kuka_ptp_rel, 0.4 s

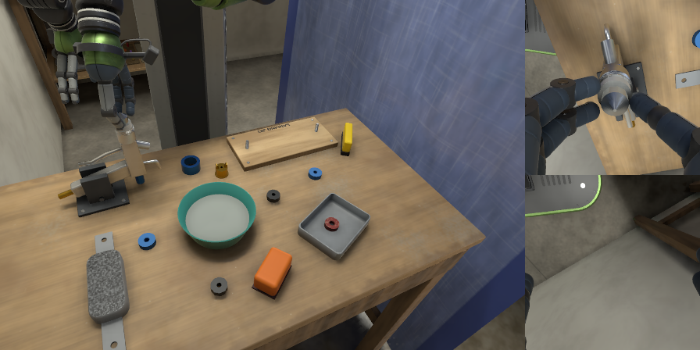R joints 0 -42 122 0 -110 0, 155 -221 106, 18 0 -98, 98 0 18, 126, tips 0 -75 146, 12 74 147, -12 74 147. L joints -48 -2 108 -30 -79 -131, 393 -44 192, -1 0 -100, 100 5 -1, 23, tips 0 23 145, 12 -18 146, -12 -17 146. Torso joints 816. Camera 923 180 563, -71 6 -70, 3 100 6

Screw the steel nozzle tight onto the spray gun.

R: PTP_REL {A1 -0.06, A2 -0.01, A3 0.01, A4 0.02, A5 0.00, A6 0.06}
L: PTP_REL {A1 -0.64, A2 7.86, A3 -9.09, A4 -6.32, A5 -26.37, A6 34.22}
L: GRIP(18.4)
L: SET_thumb({thumb_x 0.0, thumb_y -5.9, thumb_z 0.0})
L: SET_index({index_x 0.0, index_y 5.7, index_z 0.0})
L: SET_middle({middle_x 0.0, middle_y 5.9, middle_z 0.2})
